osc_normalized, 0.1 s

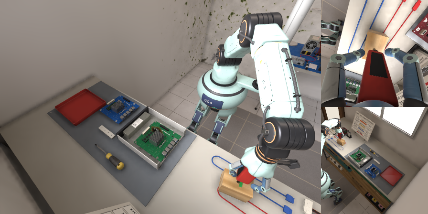R 513 305 140, 0 0 -100, 100 -1 0, 56, tips 0 -34 147, 32 18 147, -32 18 147. Base. Camera 850 212 703, -54 -44 -72, -61 79 -3

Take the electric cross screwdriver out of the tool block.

[0.000, 0.000, 0.000, 0.000, 0.000, 0.000, 0.35, 0.000, 0.010, 0.000, -0.008, 0.001, 0.000, 0.008, -0.005, 0.000, 0.000, 0.000, 0.000]
